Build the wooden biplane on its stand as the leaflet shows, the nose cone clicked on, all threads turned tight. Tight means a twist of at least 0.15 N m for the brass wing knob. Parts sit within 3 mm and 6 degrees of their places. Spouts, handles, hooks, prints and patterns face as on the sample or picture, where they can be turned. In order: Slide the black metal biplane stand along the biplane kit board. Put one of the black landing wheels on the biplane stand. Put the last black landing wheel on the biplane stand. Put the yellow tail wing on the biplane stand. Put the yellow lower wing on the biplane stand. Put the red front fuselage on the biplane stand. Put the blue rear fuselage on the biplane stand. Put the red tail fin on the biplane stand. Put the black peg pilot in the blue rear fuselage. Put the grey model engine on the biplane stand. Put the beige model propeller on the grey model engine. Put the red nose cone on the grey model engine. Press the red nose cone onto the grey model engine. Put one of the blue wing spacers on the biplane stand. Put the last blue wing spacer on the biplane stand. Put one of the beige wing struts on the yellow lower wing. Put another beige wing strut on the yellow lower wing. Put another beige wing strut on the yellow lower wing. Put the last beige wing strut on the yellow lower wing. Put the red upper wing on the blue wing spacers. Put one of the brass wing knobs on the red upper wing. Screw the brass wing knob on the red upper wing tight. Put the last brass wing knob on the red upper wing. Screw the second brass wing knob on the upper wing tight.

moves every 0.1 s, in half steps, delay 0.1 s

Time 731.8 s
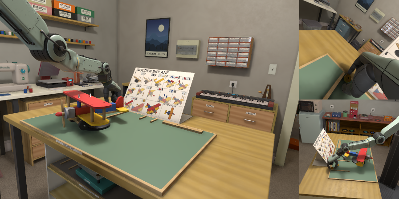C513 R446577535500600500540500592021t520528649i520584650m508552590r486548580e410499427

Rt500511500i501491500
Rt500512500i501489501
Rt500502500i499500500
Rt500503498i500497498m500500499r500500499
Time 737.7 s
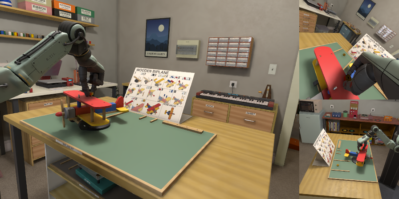C513 R439542452500600501532499595010t520537648i521577650m508554577r486551569e391532364

Rt494497500i506503500m500500503r500499503
Rt487502500i512498500m500500503
Rt484507500i514493500m500500503r500500502
Rt488509500i510492500r500500502
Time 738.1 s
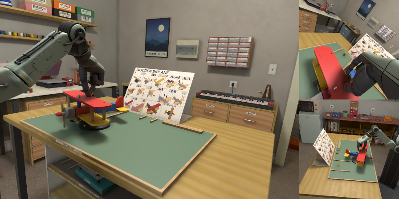C513 R439542452500600501532499595010t507536648i533577650m508554581r486550572e391532364

Rt496508500i503493500m500500502
Rt504508500i498492499r500500501
Rt507508499i495492498r500500501
Rt507505500
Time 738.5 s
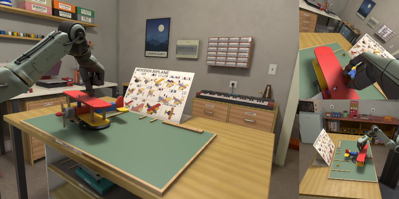C513 R439542452500600501532499595000t505545648i535569650m508554583r486550573e391532364

Rt507503500i497496499m500500501
Rt507503499i496496498
Rt508503499i495497498r500500501
Rt510503499i494497498
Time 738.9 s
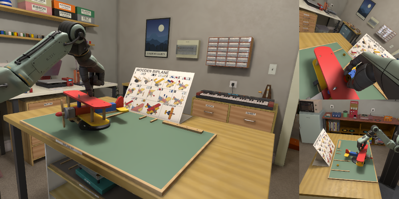C513 R439542452500600501532499595001t507543648i532572650m508554584r486550574e391532364

Rt511503498i494496498
Rt511504498i494496498
Rt510506498i494494498
Rt509507498
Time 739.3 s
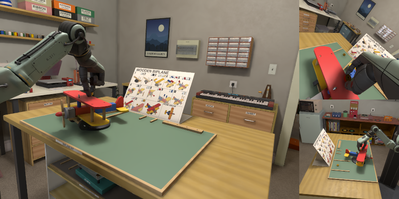C513 R439542452500600501532499595008t515538648i524576650m508554584r486550575e391532364

Rt505500500i497501500
Rt503497500i499503500
Rt501496500i500504500
Rt496497500i503503500
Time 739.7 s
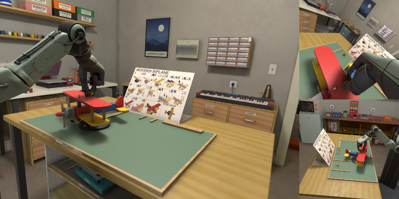C513 R439542452500600501532499595013t520535648i521579650m508554584r486550575e391532364

Rt490500500i509500500
Rt485505500i514495500
Rt486508499i513492499m500500501
Rt493509499i507492499
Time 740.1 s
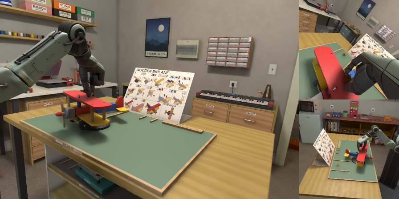C513 R439542452500600501532499595008t505538648i536576650m508554584r486550575e391532364

Rt501508500i500492499
Rt506509500i495492499
Rt507507499i495493498
Rt507504500i496495499
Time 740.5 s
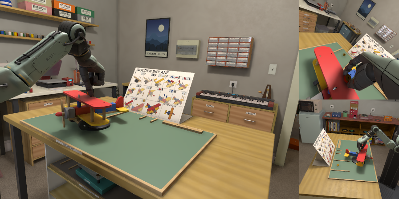C513 R439542452500600501532499595000t505545648i535570650m508554585r486550575e391532364

Ri496496498
Rt508503499i495497498
Rt509503499i494497498
Rt511503498i494497498
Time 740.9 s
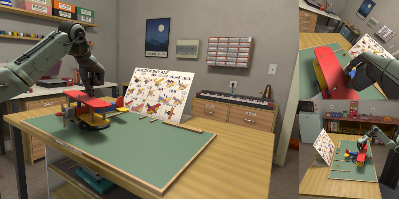C513 R439542452500600501532499595003t507542648i531573650m508554585r486550575e391532364

Rt512504498i494496498
Rt512505498i494495498
Rt510507498i495494498
hold
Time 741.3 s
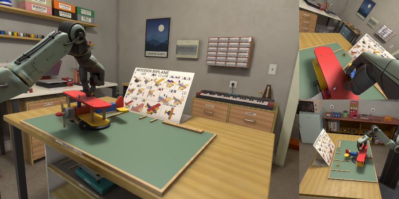C513 R439542452500600501532499595009t517537648i523576650m508554585r486550575e391532364

Rt503498500i498502500
Rt501496500i499504500
R500500500t499496500i501504500
Rt493499500i507501500
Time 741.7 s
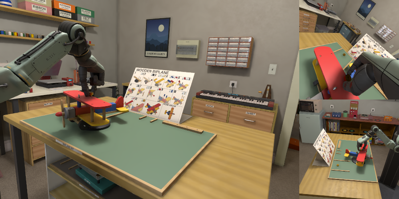C513 R439542452500600501532499595014t519534648i521580650m508554585r486550575e391532364

Rt487503500i513497500
Rt485508500i514493500
Rt489509500i509492500
Rt497508499i502492499
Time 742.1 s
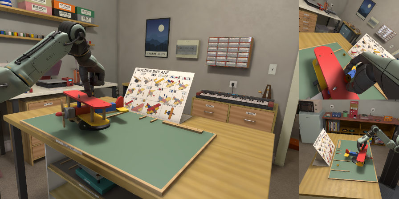C513 R439542452500600501532499595005t503540649i537574650m508554585r486550575e391532364

Rt504508499i496492498
Rt507508499i495492498
Rt507505500i496495499
Rt507504500
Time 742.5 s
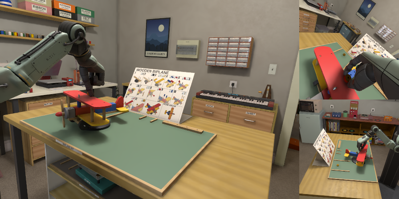C513 R439542452500600501532499595000t505544648i535570650m508554585r486550575e391532364

Rt508503499i496496498
Rt510503499i495496498
Rt511503499i494497498
Rt511504499i493496498
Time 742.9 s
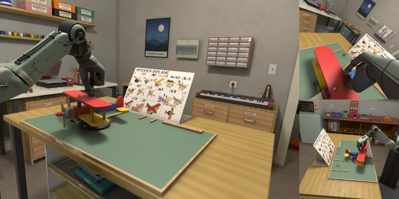C513 R439542452500600501532499595004t508541648i531573650m508554585r486550575e391532364

Rt512505498i493495498
Rt511506498i494494498
Rt509507498i496493498
Rt504499500i498501500
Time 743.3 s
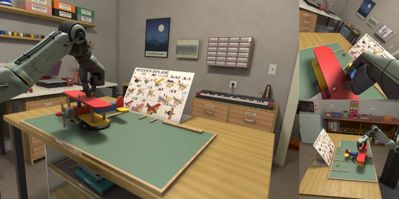C513 R440542452500600501532499595009t518537649i521576650m508554585r486550575e391532364

Rt501496500i499504500
Ri500504500
Rt496498500i505502500
Rt489502500i511498500
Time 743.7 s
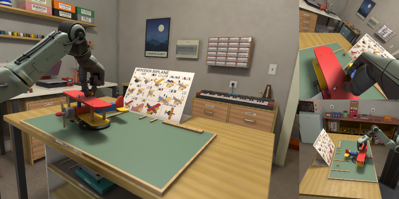C513 R439542452500600501532499595014t518534649i522580650m508554585r486550575e391532364

Rt485506500i515494500
Rt487508499i512492499
Rt494508499i505493499
Rt502508499i498492499
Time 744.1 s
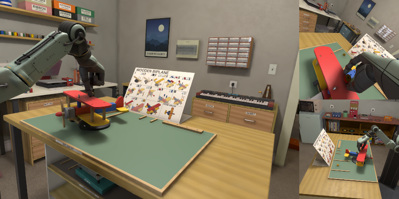C513 R439542452500600501532499595003t502541648i538572649m508554585r486550575e391532364

Rt507509500i495492499
Rt507505500
Rt506504500i496496499
Rt507503499i496496498
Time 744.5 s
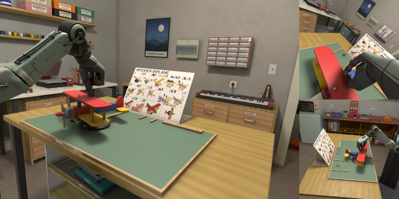C513 R439542452500600501532499595000t505544648i535570650m508554585r486550575e391532364

Rt508503499i495497498
Rt509503499i494497498
Rt510504499i493497498
Rt511504498i494496498
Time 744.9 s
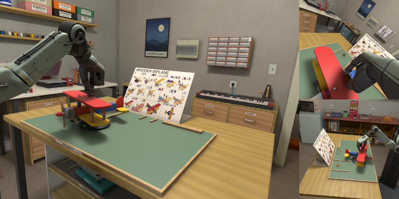C513 R439542452500600501532499595004t510541648i529573650m508554585r486550575e391532364

Rt510505498i494495498
Rt509507498
Rt505500500i497501500
Rt503497500i499503500
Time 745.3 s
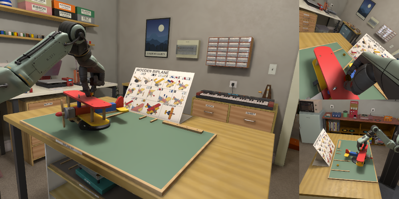C513 R439542452500600501532499595009t518537649i521577650m508554585r486550575e391532364

Rt501496500i499505500
Rt497497500i502503500
Rt491500500i508500500
Rt486504500i513495500
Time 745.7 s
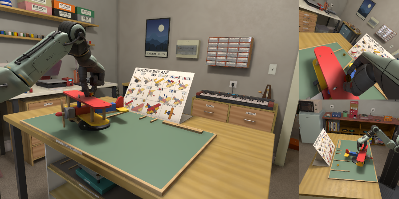C513 R439542452500600501532499595014t516534649i524580650m508554585r486550575e391532364

Rt486508500i514492500
Rt491508499i508492499
Rt499509499i501493499
Rt505509499i496492498
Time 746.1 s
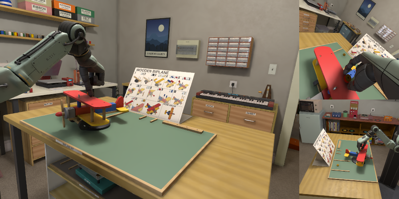C513 R439542452500600501532499595001t502543648i537571649m508554585r486550575e391532364

Rt507508499i495492498
Rt507504500i496495499
Rt507503500i496496499
Rt508503500i495497499
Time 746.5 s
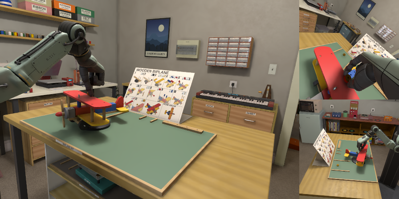C513 R439542452500600501532499595000t505545648i534570650m508554585r486550575e391532364

Rt510503499i495497498
Rt511503499i494497498
Rt512504498i494496498
Rt512505498i494495498
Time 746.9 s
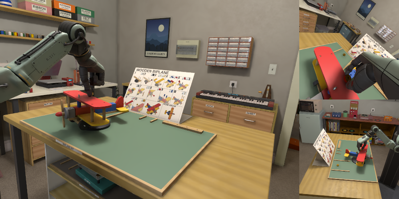C513 R439542452500600501532499595006t511539648i527575650m508554585r486550575e391532364

Ri495494498
Rt509508498
Rt504499500i498501500
Rt502496500i499504500
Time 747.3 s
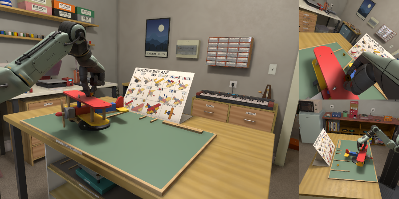C513 R440542452500600501532499595010t518536649i521577650m508554585r486550575e391532364

Rt500496500i500504500
Rt495499499i506502499
Rt488503500i512497500
Rt485507500i515493500
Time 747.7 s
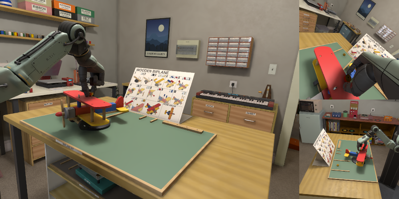C513 R439542452500600501532499595014t513534648i528580650m508554585r486550575e391532364

R500500500t488509500i510492500
Rt496508499i503493499
Rt503509499i497492499
Rt507508499i495492498
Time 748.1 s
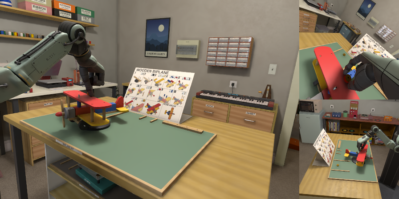C513 R439542452500600501532499595000t503543648i537571649m508554585r486550575e391532364

Rt507505500i496494499
Rt507504500i496495499
Rt508504499i496496498
Rt509503499i495496498
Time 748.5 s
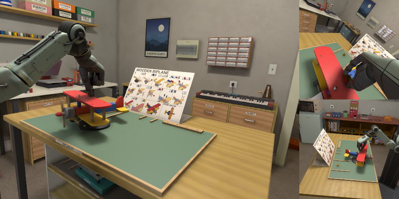C513 R439542452500600501532499595001t506543648i533571650m508554585r486550575e391532364

Rt510504499i494496498
Rt510504499i493496498
Rt511505498i494495498
Rt510506498i495494498
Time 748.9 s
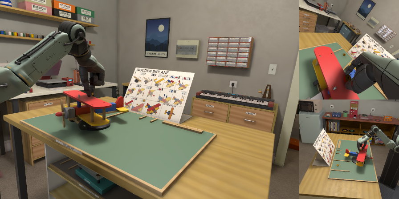C513 R439542452500600501532499595007t514539649i526575650m508554585r486550575e391532364

Rt508507498i496494498
Rt504499500i497501500
Rt502497500i498504500
Rt501496499i500505499
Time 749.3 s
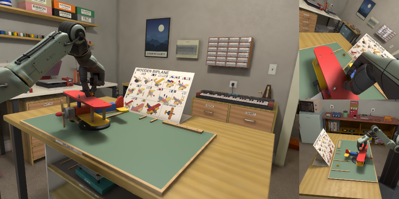C513 R439542452500600501532499595011t519536649i521578650m508554585r486550575e391532364

Rt497497499i504503499
Rt490500500i510500500
Rt485505500i514495500
Rt486508500i513492500
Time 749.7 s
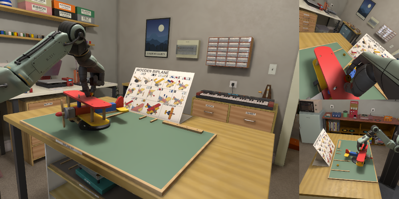C513 R439542452500600501532499595012t509535648i531579650m508554585r486550575e391532364

Rt493509500i506492500
Rt501509500i499492500
Rt506509499i495491498
Rt507507499i495492498
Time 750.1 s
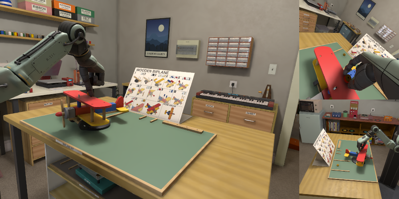C513 R439542452500600501532499595000t504545648i535569650m508554585r486550575e391532364

Rt507504500i497496499
R500500500t507503500i496496499
Rt508502499i495497498
Rt510502499i495497498
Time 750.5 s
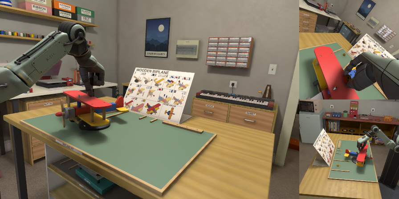C513 R439542452500600501532499595000t506543648i532571650m508554585r486550575e391532364

Rt511503499i494497498
Rt511504498i494496498
Rt511505498i494495498
Rt510507498i495494498
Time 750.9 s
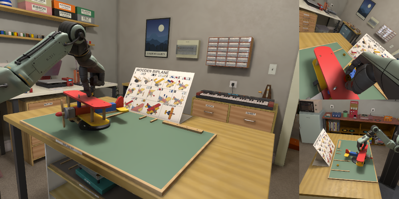C513 R439542452500600501532499595008t514538648i525576650m508554585r486550575e391532364

hold
Rt503498500i498502500
Rt501496500i499505500
Rt499496500i501504500
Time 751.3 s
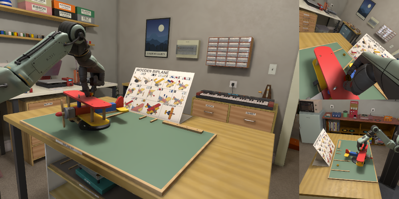C513 R439542452500600501532499595012t519535648i521579650m508554585r486550575e391532364

Rt493499500i507501500
Rt487504500i513497500
Rt485508500i514493500
Rt490509499i509492499
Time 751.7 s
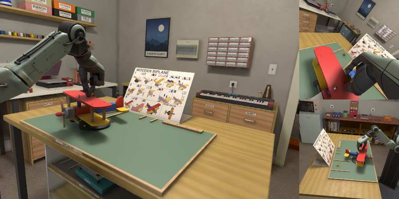C513 R439542452500600501532499595009t506537649i534577650m508554585r486550575e391532364

Rt498508499i502492499
Rt504508499i497492498
Rt507508499i495492498
Rt507505500i496495499
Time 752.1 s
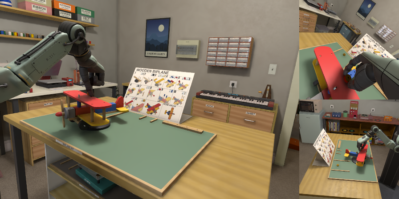C513 R439542452500600501532499595000t504544648i535570649m508554585r486550575e391532364

Rt507504500
Rt508503500i496496499
Rt509503499i494497498
Rt511503499i494497498
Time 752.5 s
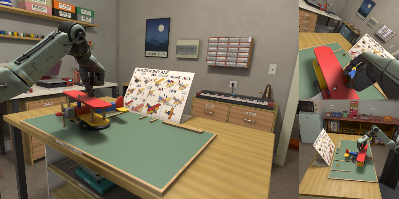C513 R439542452500600501532499595002t507542648i532572650m508554585r486550575e391532364

Rt511504499i493496498
Rt512505498i494495498
Rt511506498i494494498
Rt509508498
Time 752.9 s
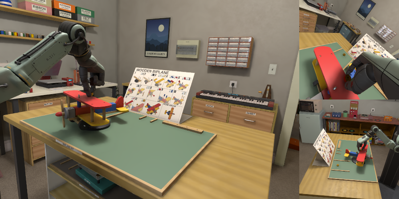C513 R439542452500600501532499595008t514538649i524576650m508554585r486550575e391532364

Rt504500500i498501500
Rt502497500i500504500
Rt500496499
Rt496498499i504502499
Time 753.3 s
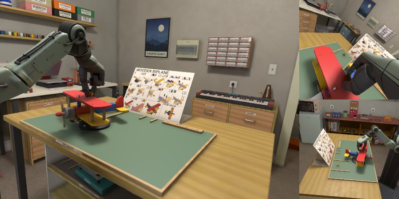C513 R439542452500600501532499595013t519535648i521580650m508554585r486550575e391532363

Rt489501500i510498500
Rt485506500i514494500
Rt487508500i512492500
Rt494508500i505493500
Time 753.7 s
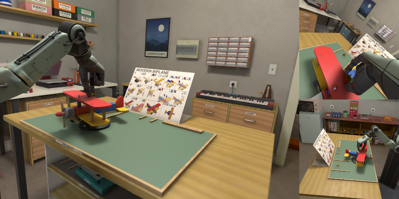C513 R439542452500600501532499595009t506537648i534576650m508554585r486550575e391532363

Rt502508500i499493499
Rt507509499i495492498
Rt508505500
hold
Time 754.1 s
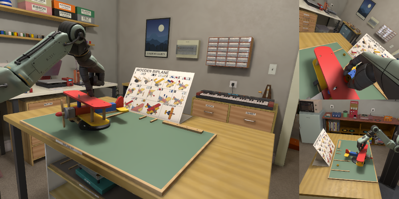C513 R439542452500600501532499595000t505545648i535570649m508554585r486550575e391532363

R500500500t507503500i496496499
Rt508503499i495497498
Rt510503498i494497498
Rt510504498i493497498
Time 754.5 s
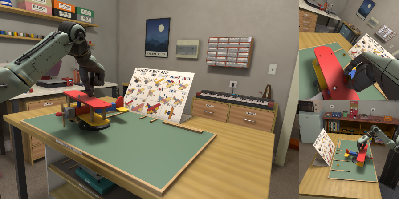C513 R439542452500600501532499595003t509541648i531573650m508554585r486550575e391532364

Rt510504498i493496498
Rt510506498i494495498
Rt509507498i496494498
Rt504500500i497501500
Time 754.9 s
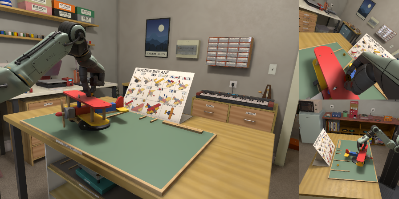C513 R439542452500600501532499595008t516538648i523576650m508554585r486550575e391532363

Rt503497500i499503500
Rt502496500i500505500
Rt498497500i502503500
Rt491500500i508500500
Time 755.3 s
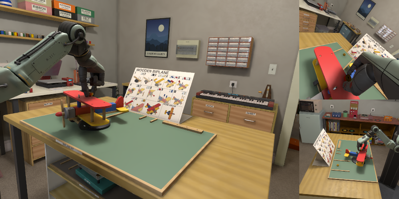C513 R439542452500600501532499595014t519534648i522581650m508554585r486550575e391532363

Rt485504500i513495500
Rt485508500i514492500
Rt491508499i508492499
Rt500509499i501493499
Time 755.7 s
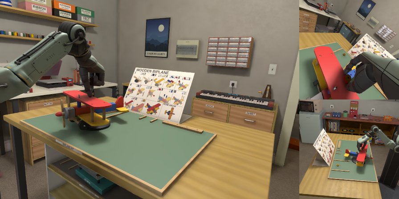C513 R439542452500600501532499595004t502540648i537573650m508554585r486550575e391532363

Rt506509499i496492498
Rt507508500i495492499
Rt507504500i496495499
Ri496496499
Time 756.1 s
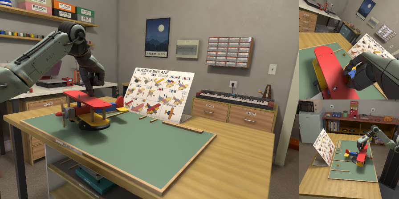C513 R439542452500600501532499595000t505545648i535569650m508554585r486550575e391532364

Rt508503499i496497498
Rt510503499i495497498
Rt511503499i494497498
Rt511504498i493496498
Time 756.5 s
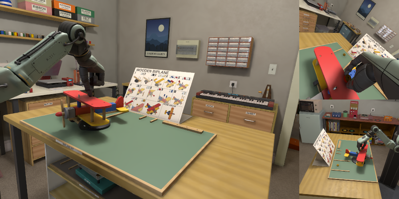C513 R439542452500600501532499595004t509541648i530574650m508554585r486550575e391532364

Rt511505498i493495498
Rt511506498i495494498
Rt509508498i497493498
Rt504499500i498501500
